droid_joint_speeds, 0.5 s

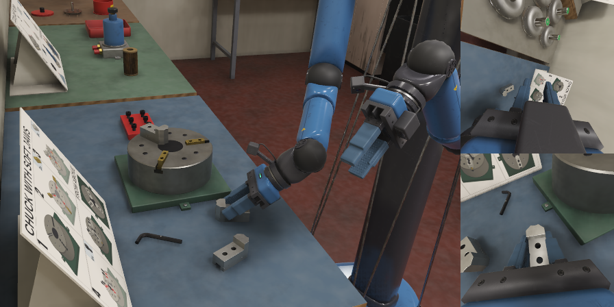R joints -36 7 77 -50 -73 -96, 537 -88 29, 61 -46 -64, -61 -80 0, 34. L joints 0 2 135 0 -87 84, 544 216 298, 77 0 -64, 64 -11 76, 30. Torso joints 783. Base. Camera 1165 585 685, -59 -64 -49, -76 65 6

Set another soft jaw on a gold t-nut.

[0.00, -0.03, 0.16, 0.03, -0.09, -0.11, 1.00, 0.00, 0.00, 0.01, 0.00, 0.00, 0.00, 0.68, 0.000, 0.000, 0.000, 0.000]
